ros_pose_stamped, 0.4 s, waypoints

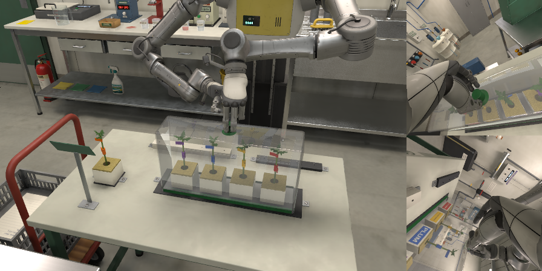R 438 -87 190, 98 18 -13, -17 98 6, 10, tips 17 32 123, 18 69 124, 7 47 80, -11 43 71. L 655 -23 269, -1 0 -100, -97 -24 1, 29, tips 14 -25 134, 27 -71 136, 7 -69 135, -11 -47 61. Base. Camera 1500 142 776, -81 -24 -54, -27 96 -3
right_pose: {position: {x: 0.4379, y: -0.0871, z: 0.1900}, orientation: {x: -0.046, y: 0.752, z: 0.077, w: 0.653}}
right_gripper: {position: 0.0096}
right_thumb: {thumb_x: 0.0166, thumb_y: 0.0323, thumb_z: 0.1228}
right_index: {index_x: 0.0180, index_y: 0.0691, index_z: 0.1240}
right_middle: {middle_x: 0.0071, middle_y: 0.0471, middle_z: 0.0800}
right_ring: {ring_x: -0.0107, ring_y: 0.0435, ring_z: 0.0712}
left_pose: {position: {x: 0.6552, y: -0.0231, z: 0.2686}, orientation: {x: 0.787, y: -0.617, z: -0.003, w: 0.001}}
left_gripper: {position: 0.0286}
left_thumb: {thumb_x: 0.0144, thumb_y: -0.0251, thumb_z: 0.1340}
left_index: {index_x: 0.0267, index_y: -0.0707, index_z: 0.1355}
left_middle: {middle_x: 0.0071, middle_y: -0.0692, middle_z: 0.1348}
left_ring: {ring_x: -0.0107, ring_y: -0.0467, ring_z: 0.0610}
base: {forward: 0.0000, left: 0.0000, turn_left: 0.000}

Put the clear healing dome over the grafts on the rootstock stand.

right_pose: {position: {x: 0.4379, y: -0.0872, z: 0.1899}, orientation: {x: -0.046, y: 0.752, z: 0.077, w: 0.653}}
right_gripper: {position: 0.0095}
right_thumb: {thumb_x: 0.0170, thumb_y: 0.0328, thumb_z: 0.1228}
right_index: {index_x: 0.0182, index_y: 0.0690, index_z: 0.1239}
right_middle: {middle_x: 0.0071, middle_y: 0.0472, middle_z: 0.0802}
right_ring: {ring_x: -0.0107, ring_y: 0.0430, ring_z: 0.0707}
left_pose: {position: {x: 0.6427, y: -0.0159, z: 0.3374}, orientation: {x: 0.787, y: -0.617, z: -0.004, w: 0.001}}
left_gripper: {position: 0.0556}
left_thumb: {thumb_x: 0.0124, thumb_y: -0.0142, thumb_z: 0.1340}
left_index: {index_x: 0.0255, index_y: -0.0857, index_z: 0.1353}
left_middle: {middle_x: 0.0071, middle_y: -0.0855, middle_z: 0.1351}
left_ring: {ring_x: -0.0106, ring_y: -0.0438, ring_z: 0.0701}
